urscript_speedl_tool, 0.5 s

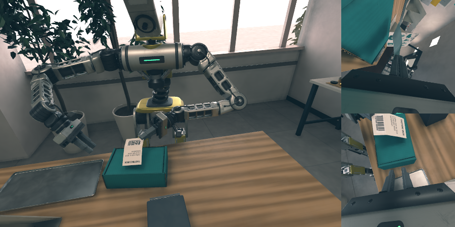R -343 428 537, 59 81 -1, -1 0 -100, 20. L -142 427 587, -73 13 -67, 8 -96 -27, 0. Base. Camera 584, -3 48 88, 100 6 0

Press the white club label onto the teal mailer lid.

speedl(in_tool([0.169, 0.038, 0.174, 0.01, -0.79, -0.01]), a=5) # right
rq_move(209) # right
speedl(in_tool([0.015, -0.081, 0.003, 0.00, 0.00, 0.00]), a=5) # left
rq_move(255) # left
set_base([0.000, 0.000, 0.000])
